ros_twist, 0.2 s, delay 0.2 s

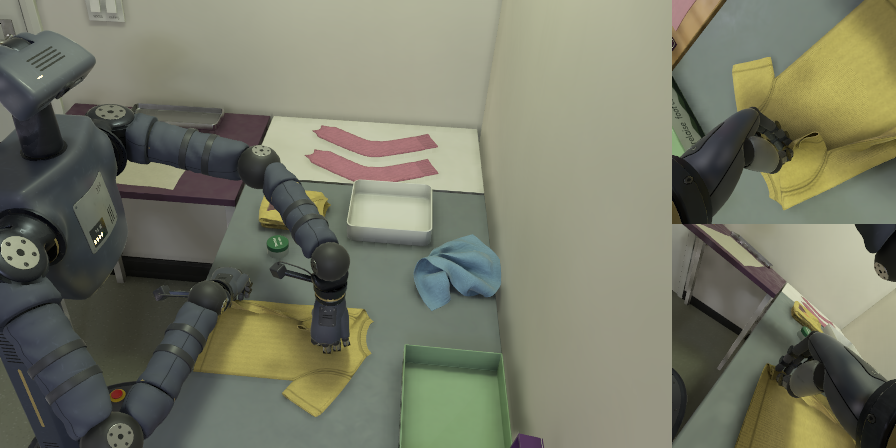R 337 61 25, -1 30 -95, 0 95 30, 0, tips 12 41 123, 21 55 125, 3 58 125, -13 59 122, -29 59 110. L 565 -10 28, 1 58 -82, 0 82 58, 1, tips 16 -41 123, 22 -57 126, 4 -58 125, -13 -57 122, -29 -61 111. Base. Camera 686 -963 1042, -8 79 -60, 99 11 1

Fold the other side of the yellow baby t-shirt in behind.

right_twist: {linear: {x: 0.001, y: 0.007, z: 0.001}, angular: {x: 0.00, y: 0.00, z: 0.00}}
right_gripper: {position: 0.029}
right_thumb: {thumb_x: -0.001, thumb_y: 0.013, thumb_z: -0.001}
right_index: {index_x: -0.004, index_y: -0.014, index_z: 0.002}
right_middle: {middle_x: 0.000, middle_y: -0.008, middle_z: -0.003}
right_ring: {ring_x: 0.000, ring_y: 0.000, ring_z: 0.000}
right_little: {little_x: 0.000, little_y: 0.009, little_z: 0.000}
left_twist: {linear: {x: -0.003, y: -0.010, z: 0.012}, angular: {x: 0.00, y: 0.00, z: 0.00}}
left_gripper: {position: 0.031}
left_thumb: {thumb_x: 0.002, thumb_y: -0.016, thumb_z: 0.003}
left_index: {index_x: 0.007, index_y: 0.017, index_z: 0.006}
left_middle: {middle_x: -0.002, middle_y: 0.006, middle_z: 0.001}
left_ring: {ring_x: 0.000, ring_y: 0.000, ring_z: 0.000}
left_little: {little_x: 0.007, little_y: -0.017, little_z: 0.000}
cmd_vel: {linear: {x: 0.000, y: 0.000}, angular: {z: 0.00}}
